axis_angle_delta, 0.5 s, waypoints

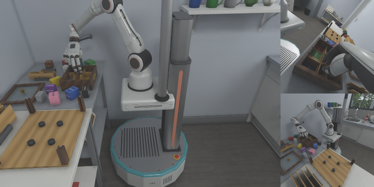R 485 -152 854, -3 12 -99, 3 99 11, 12, tips 21 50 177, 34 84 179, 8 83 178, -14 57 89, -30 55 82. Base. Camera 106 1062 1441, -3 -83 -55, -100 5 -1

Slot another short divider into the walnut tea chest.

position: 1.0 0.0 2.1; rotation: -0.04 -1.00 -0.03 0.5; thumb: 0.0 0.0 -0.1; index: 0.0 0.0 0.0; middle: 0.0 0.1 0.0; ring: 0.0 0.0 0.4; little: 0.0 0.1 0.3
base: 0.0 0.0 0.0
